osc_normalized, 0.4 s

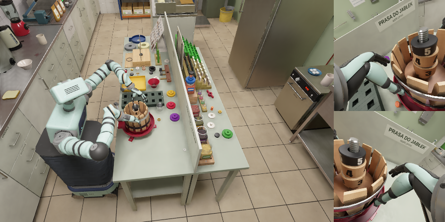R 483 -29 199, 9 33 -94, 98 -22 1, 78, tips 13 -6 105, 18 84 105, 4 84 105. L 513 159 198, -2 -35 -94, -100 9 -1, 78, tips 13 6 104, 18 -85 105, 3 -84 105. Base. Camera 673 -872 1221, 3 67 -74, 100 -5 0

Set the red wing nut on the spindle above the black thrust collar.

[-0.012, -0.163, 0.195, -0.023, 0.009, -0.028, -0.93, 0.000, 0.000, 0.000, 0.000, 0.000, 0.000, 0.000, 0.000, 0.000, 0.000, 0.164, 0.243, 0.059, -0.001, -0.029, -0.94, 0.000, 0.000, 0.000, 0.000, 0.000, 0.000, 0.000, 0.000, 0.000, 0.000, 0.000, 0.000]
